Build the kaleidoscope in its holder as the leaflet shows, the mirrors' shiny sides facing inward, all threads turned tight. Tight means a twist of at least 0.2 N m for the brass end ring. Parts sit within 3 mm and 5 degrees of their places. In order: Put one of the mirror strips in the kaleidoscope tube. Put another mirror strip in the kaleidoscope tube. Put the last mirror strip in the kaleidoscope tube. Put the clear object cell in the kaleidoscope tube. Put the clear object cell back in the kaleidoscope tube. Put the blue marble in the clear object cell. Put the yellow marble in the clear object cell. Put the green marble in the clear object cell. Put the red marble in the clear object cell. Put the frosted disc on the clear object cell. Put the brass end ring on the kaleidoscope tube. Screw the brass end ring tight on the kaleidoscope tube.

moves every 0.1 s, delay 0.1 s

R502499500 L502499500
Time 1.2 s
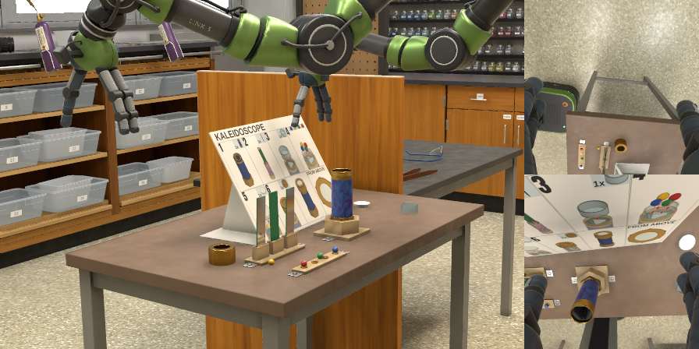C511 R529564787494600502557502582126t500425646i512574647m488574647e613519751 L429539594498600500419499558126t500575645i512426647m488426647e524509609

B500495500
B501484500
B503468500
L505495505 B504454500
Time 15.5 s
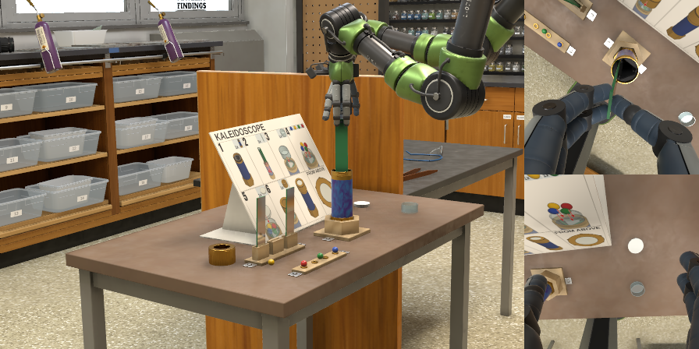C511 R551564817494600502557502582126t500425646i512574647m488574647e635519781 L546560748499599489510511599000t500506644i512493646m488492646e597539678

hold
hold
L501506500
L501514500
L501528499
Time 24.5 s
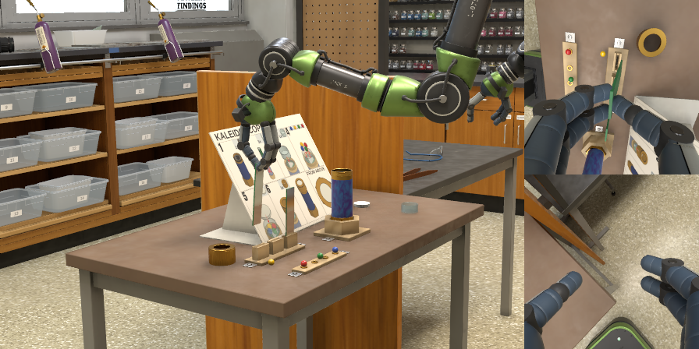C511 R655572838483584552598507520058t500462646i512537646m488537646e685540728 L496576695505600497419505558000t500507644i512493646m488494647e590539667

B491531500
B487542500
B484551500
B482558500
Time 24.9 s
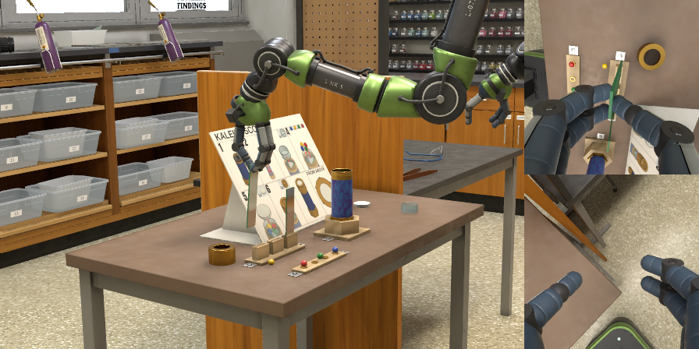C511 R651573829483584551598507520058t500462646i512537646m488537646e680540717 L492576686504600497419505558000t500507644i512493646m488494647e585539656

B482561500
B482560500
B483556500
B485549500
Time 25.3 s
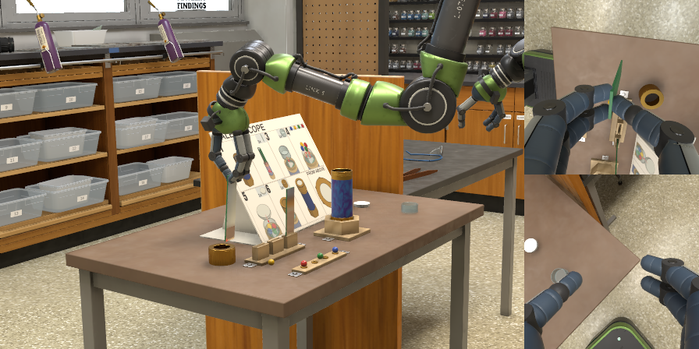C511 R640572803483584552598507521058t500462646i512537646m488537646e670540693 L481576660505600498419505559000t500507644i512493646m488494647e575539632

B488541499
B491530500
B495517500
hold
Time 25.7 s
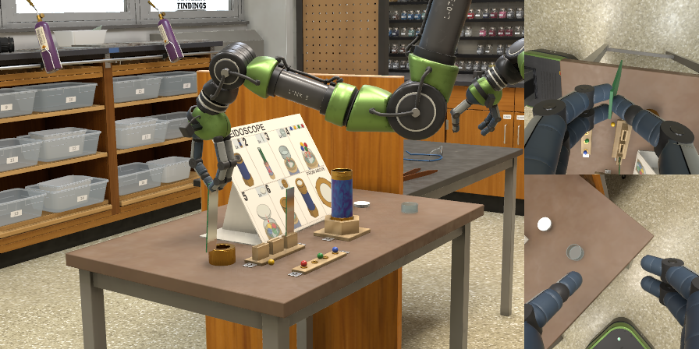C511 R633572786484584552598506520058t500462646i512537646m488537646e663540677 L473576643505600498419505559000t500507644i512493646m488494647e567539616

L503498503499500501500
hold
hold
hold
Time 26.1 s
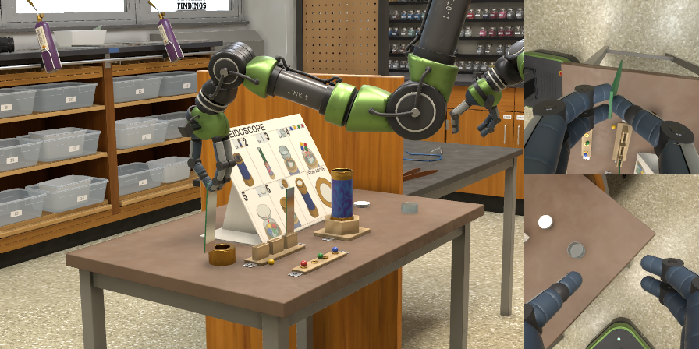C511 R633572786483584552598507520058t500462646i512537646m488537646e662540676 L474576644504600497419505559000t500507644i512493646m488494647e567539614

hold
hold
hold
Lt500472482i500525485m500529482
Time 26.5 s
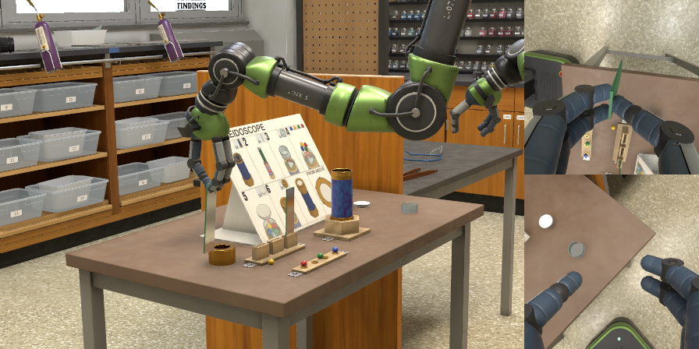C511 R632572785483584552598507520058t500462646i512537646m488537646e662540675 L473576642504600497419505559000t500507644i512493646m488494647e567539614

hold
hold
hold
L504498504500503500500
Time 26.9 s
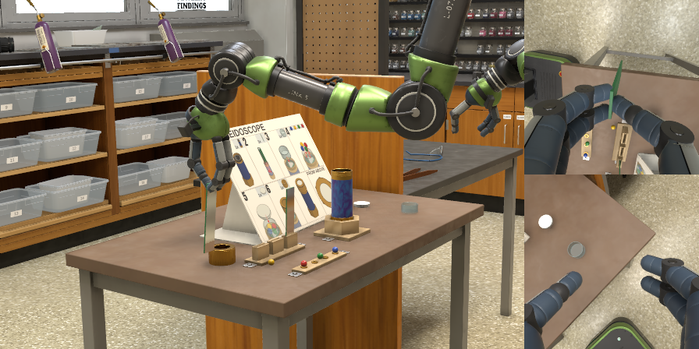C511 R632572786483584552598507520058t500462646i512537646m488537646e662540675 L473576643504600497419505559000t500507644i512493646m488494647e567539614

L509496511500506500500
L517493523500513501500
L525490534501519501500
L532487545501525501500
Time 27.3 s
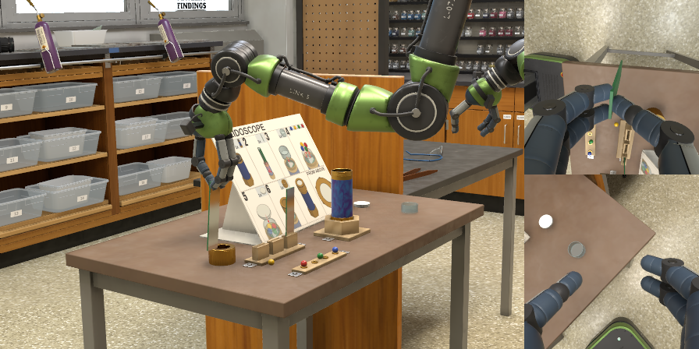C511 R632572785483584552598507520058t500462646i512537646m488537646e662540675 L476575646504600496423505564000t500507644i512493646m488494647e568539615

L537485552501529500500
L540484556501531500500
L541483557501532500500
L541483557501532501500
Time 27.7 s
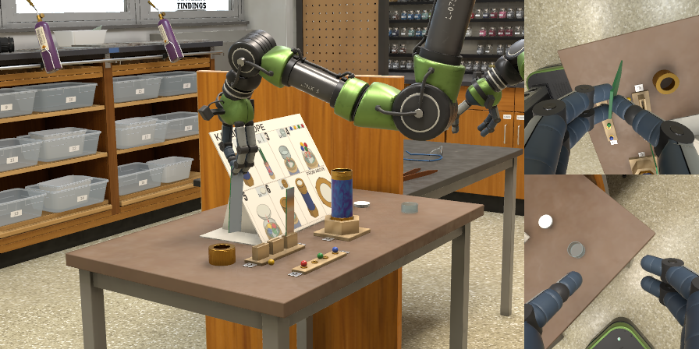C511 R632572786483584552598507520058t500462646i512537646m488537646e662540675 L487570663501600496447504585000t500507644i512493646m488494647e571540617

L540483557500532501500
L540483557500532501500
L541483558500532500500
L541484557500532500500
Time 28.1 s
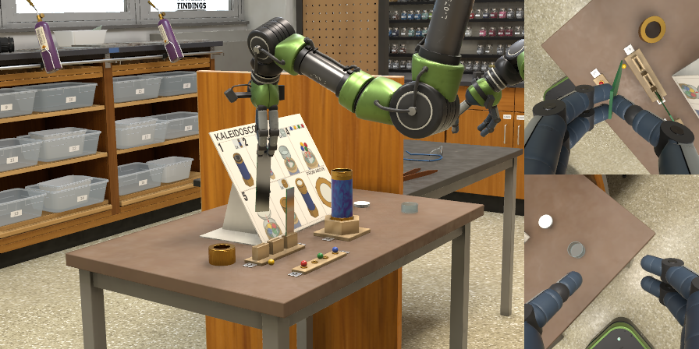C511 R632572786483584552598507520058t500462646i512537646m488537646e662540675 L501565683498600496482504598000t500507644i512493646m488494647e571539621

L541483557500532500500
L540483557499532500500
L540483557499532500500
L540483557499532500500
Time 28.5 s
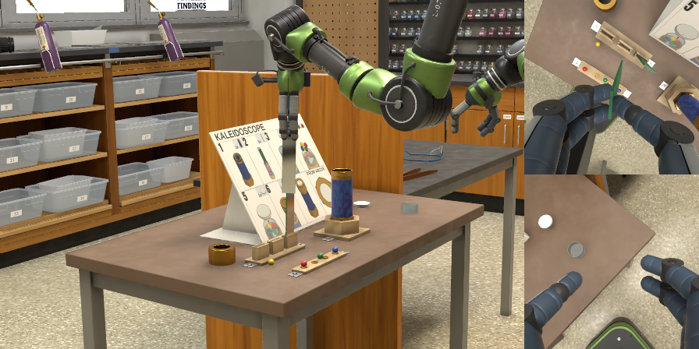C511 R632572786483584552598507520058t500462646i512537646m488537646e662540675 L515559702496600496521505598000t500507644i512493646m488494647e569537630

L540484557499532500500
L541483557499532500500
L541484557498531500500
L541488556498531500500
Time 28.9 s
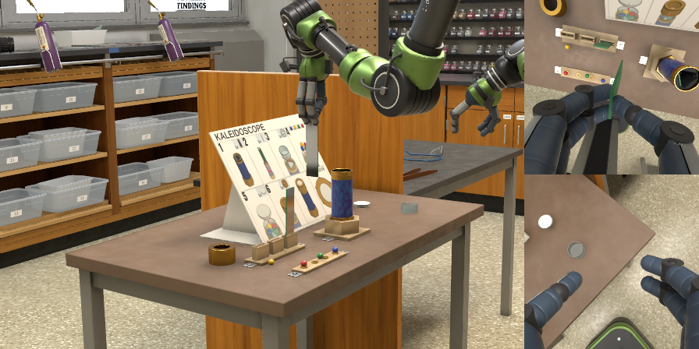C511 R632572786483584552598507520058t500462646i512537646m488537646e662540675 L528554723493600496556507583000t500507644i512493646m488494647e566532644

L539493555498531500500
L536500550498529500500
L532504544499526500500
L524507532499519500500
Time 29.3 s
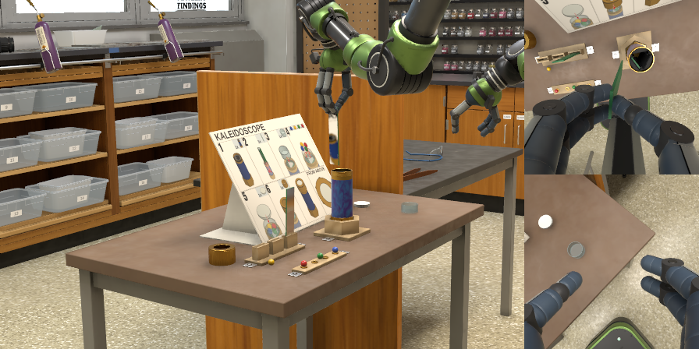C511 R633572786483584552598507520058t500462646i512537646m488537646e662540675 L542551742491599495582510557000t500507644i512493646m488494647e566523660

L516506521500513500500t500473483m500529481
L508504510500507500500
hold
hold
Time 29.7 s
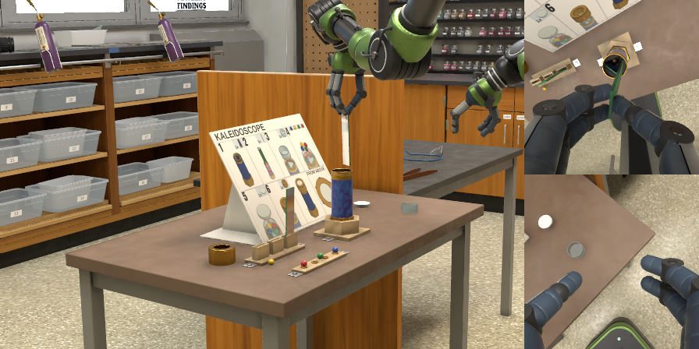C511 R633572786483584552598507520058t500462646i512537646m488537646e662540675 L549554752490599495591511540000t500507644i512493646m488494646e568517668

L500499498
hold
hold
hold
L500499498
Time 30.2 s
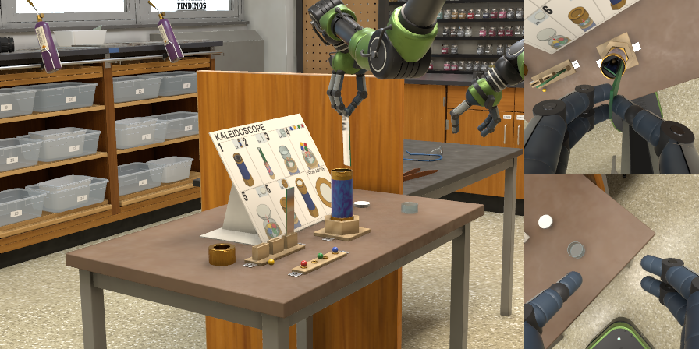C511 R633572786483584552598507520058t500462646i512537646m488537646e662540675 L549554752490599496591511539000t500507644i512493646m488494646e568517668

L499499497
hold
hold
hold
hold
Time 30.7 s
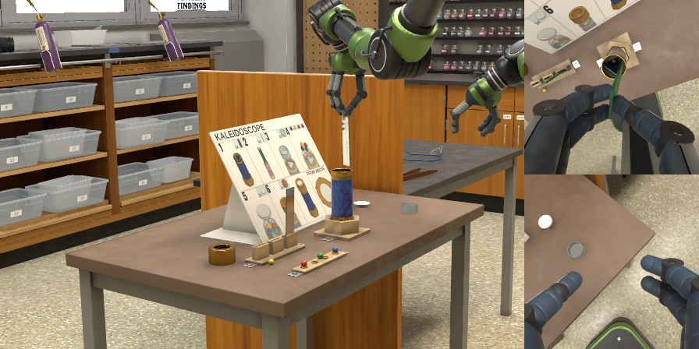C511 R633572786483584552598507520058t500462646i512537646m488537646e662540675 L549554752490599496591511539000t500507644i512493646m488494646e568517668

L501500498
L501502498499501501500
L502504498499502502500
L502505498499502503500
L502506498
L501507497
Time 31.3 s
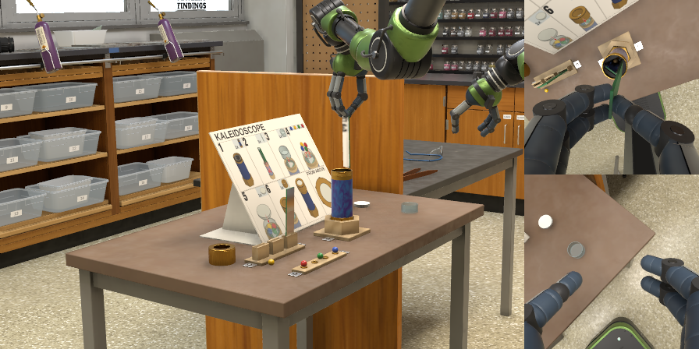C511 R633572786483584552598507520058t500462646i512537646m488537646e662540675 L549555751488599495592513538000t500507644i512493646m488494646e568517668

L500507498500501501500
L500507498
L500506499
L500506498500500500500
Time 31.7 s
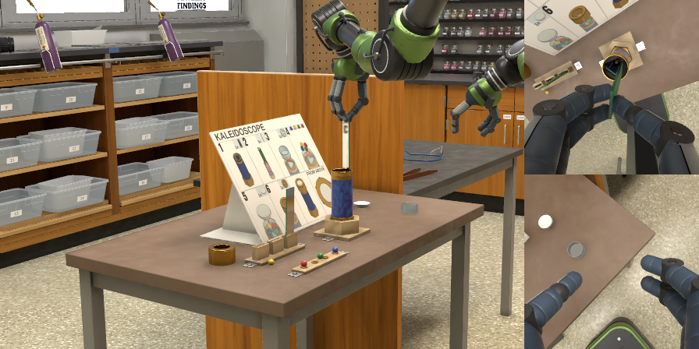C511 R633572786483584552598507520058t500462646i512537646m488537646e662540675 L549558751487599495592514537000t500507644i512493646m488494646e569518668

L500506498
hold
L501502498
hold
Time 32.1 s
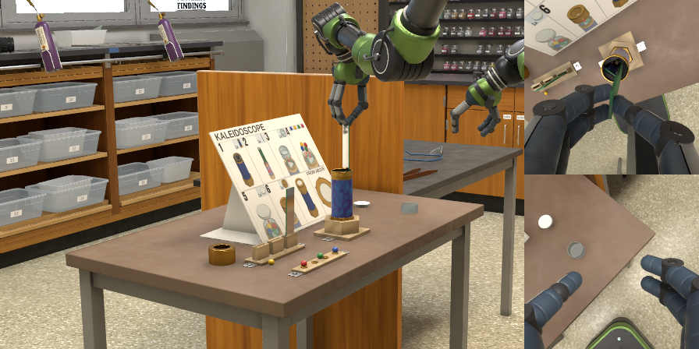C511 R633572786483584552598507520058t500462646i512537646m488537646e662540675 L549560751487599494592514537000t500507644i512493646m488494646e569518667

hold
L500499499
hold
L500503499t500473484i500526484m500529481
L500509499
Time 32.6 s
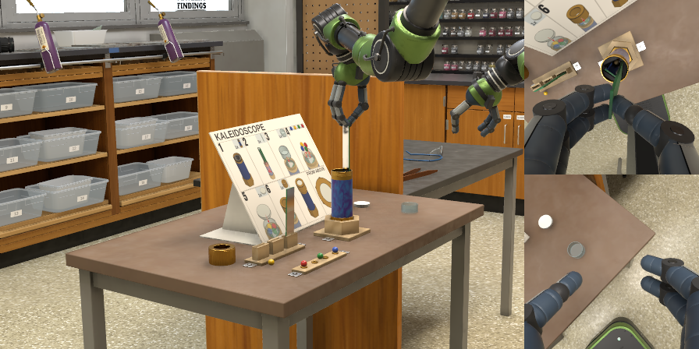C511 R633572786483584552598507520058t500462646i512537646m488537646e662540675 L549561751487599494592514537000t500507644i512493646m488494646e569518667

L500520498
L500532498
L500541498
L500545499
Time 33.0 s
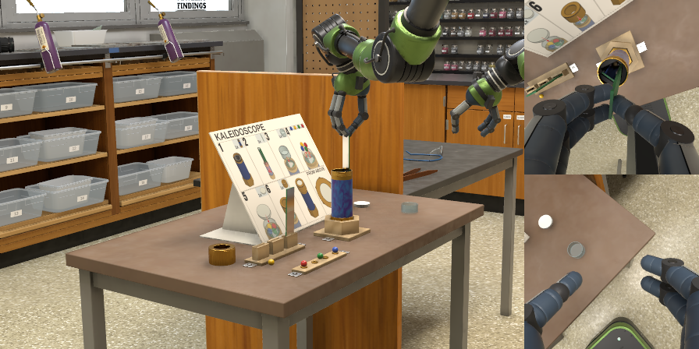C511 R633572786483584552598507520058t500462646i512537646m488537646e662540675 L549568751487599494592514537000t500507644i512494646m488494646e569519667

L500542499
L500535498
L500525498
L500515498t500474485i500525486m500528482
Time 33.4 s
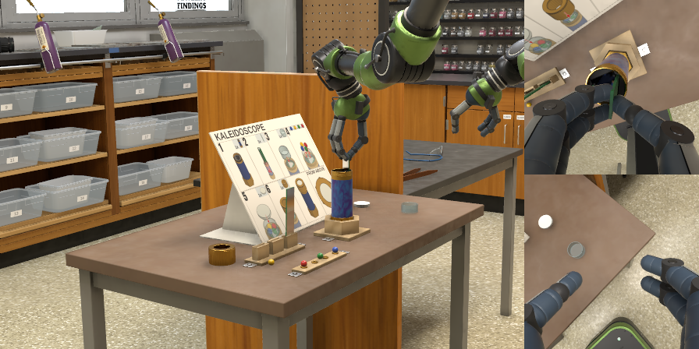C511 R633572786483584552598507520058t500462646i512537646m488537646e662540675 L549583751487599494592514537000t500507644i512494646m488494646e569519667

L500508498t500487494i500512494m500515493
Lt500501500i500500501m500500501
Lt500501500i500498500m500498500
Lt500502500i500497500m500497500
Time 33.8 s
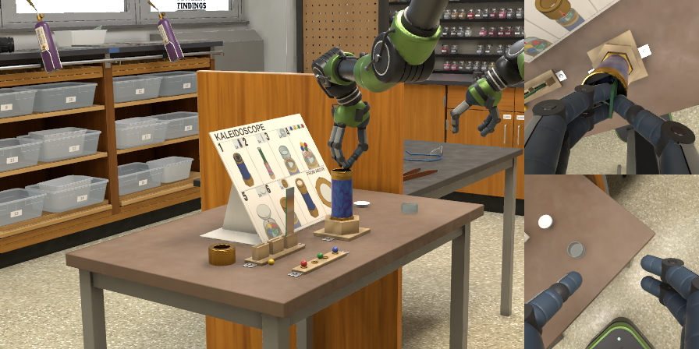C511 R633572786483584552598507520058t500462646i512537646m488537646e662540675 L549586751487599494592514537000t500509645i512492647m488493647e569519667

Lt500503499i500497499m500497499
Lt500506500i500494500m500493500
Lt500506500i500495500
Lt500503501
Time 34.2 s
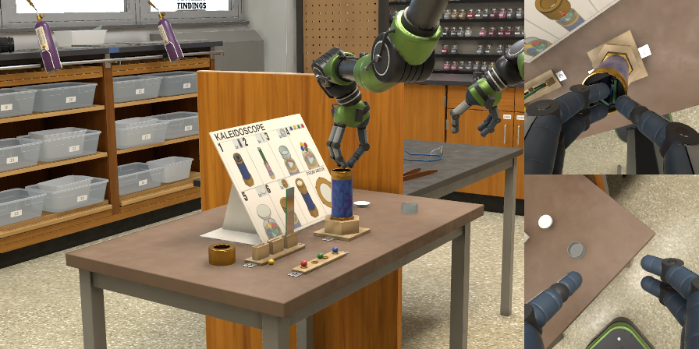C511 R633572786483584552598507520058t500462646i512537646m488537646e662540675 L549586751487599494592514537009t500514645i512488646m488488647e569519667

Lt500501501m500498500
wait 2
L500497499t500505500i500495500m500495500
L500494498501502500500
L499491496502507500500i500495500
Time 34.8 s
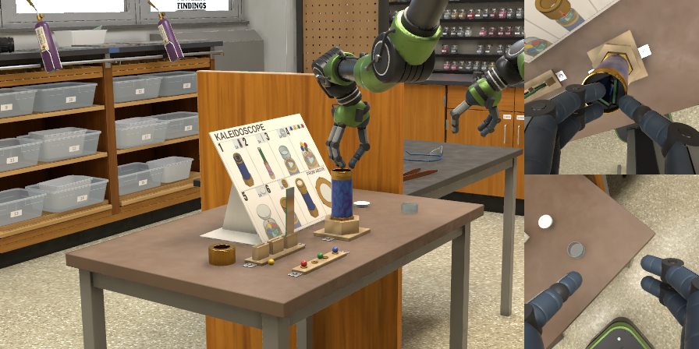C511 R633572786483584552598507520058t500462646i512537646m488537646e662540675 L549586751487599494592514537015t500517646i512485646m488484647e569519667

L497491493503514501500t500502500
L494493490504522503500
L492495488504530505500
L491498486504535506500
